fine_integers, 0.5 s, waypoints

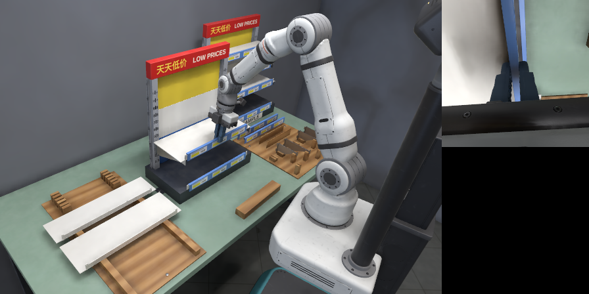R 533 -93 204, 4 14 -99, -98 21 -1, 9. Base. Camera -20 883 937, 40 -72 -57, -84 -53 8
53322,-9315,20443,-18995,23460,1197,914,0,0,0

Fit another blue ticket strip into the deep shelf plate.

53261,-9307,19762,-18983,23502,1374,0,10,0,0
